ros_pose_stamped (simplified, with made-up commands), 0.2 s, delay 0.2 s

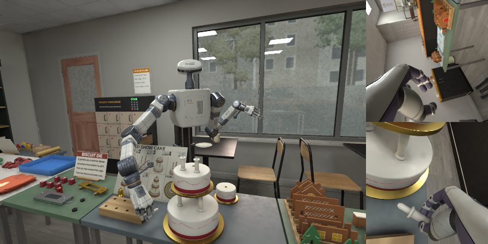R 592 -484 72, -24 1 -97, 91 34 -23, 11, tips 15 32 124, 24 58 125, 7 58 125, -10 41 57, -21 40 52. L 199 547 352, 51 72 -47, -84 53 -10, 29, tips 15 -25 124, 24 -69 125, 7 -69 125, -10 -40 66, -21 -39 60. Base. Camera 1342 -608 588, -91 38 -16, 39 92 -4
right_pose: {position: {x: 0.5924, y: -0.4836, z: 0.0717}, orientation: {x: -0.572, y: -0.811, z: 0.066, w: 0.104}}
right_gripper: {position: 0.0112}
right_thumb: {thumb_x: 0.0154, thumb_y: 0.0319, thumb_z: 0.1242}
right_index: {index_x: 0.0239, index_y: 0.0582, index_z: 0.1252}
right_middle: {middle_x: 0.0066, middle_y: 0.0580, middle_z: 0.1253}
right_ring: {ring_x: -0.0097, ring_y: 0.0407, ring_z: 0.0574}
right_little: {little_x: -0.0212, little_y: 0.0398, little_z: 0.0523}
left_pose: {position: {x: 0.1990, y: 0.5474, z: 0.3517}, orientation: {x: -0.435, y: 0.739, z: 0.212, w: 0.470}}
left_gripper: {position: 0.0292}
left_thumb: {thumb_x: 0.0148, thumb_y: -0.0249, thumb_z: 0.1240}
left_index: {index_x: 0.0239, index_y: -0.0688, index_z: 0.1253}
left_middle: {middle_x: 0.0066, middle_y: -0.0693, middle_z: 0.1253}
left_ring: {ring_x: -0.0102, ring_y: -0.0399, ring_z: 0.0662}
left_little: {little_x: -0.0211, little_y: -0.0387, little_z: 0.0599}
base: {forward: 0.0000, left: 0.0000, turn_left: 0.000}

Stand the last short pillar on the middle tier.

right_pose: {position: {x: 0.5925, y: -0.4835, z: 0.1675}, orientation: {x: -0.572, y: -0.811, z: 0.065, w: 0.106}}
right_gripper: {position: 0.0000}
right_thumb: {thumb_x: 0.0163, thumb_y: 0.0457, thumb_z: 0.1202}
right_index: {index_x: 0.0229, index_y: 0.0529, index_z: 0.1233}
right_middle: {middle_x: 0.0056, middle_y: 0.0507, middle_z: 0.1222}
right_ring: {ring_x: -0.0101, ring_y: 0.0419, ring_z: 0.0564}
right_little: {little_x: -0.0215, little_y: 0.0415, little_z: 0.0507}
left_pose: {position: {x: 0.1989, y: 0.5475, z: 0.3513}, orientation: {x: -0.435, y: 0.739, z: 0.212, w: 0.469}}
left_gripper: {position: 0.0294}
left_thumb: {thumb_x: 0.0149, thumb_y: -0.0243, thumb_z: 0.1240}
left_index: {index_x: 0.0239, index_y: -0.0696, index_z: 0.1254}
left_ring: {ring_x: -0.0103, ring_y: -0.0402, ring_z: 0.0656}
left_little: {little_x: -0.0211, little_y: -0.0391, little_z: 0.0596}
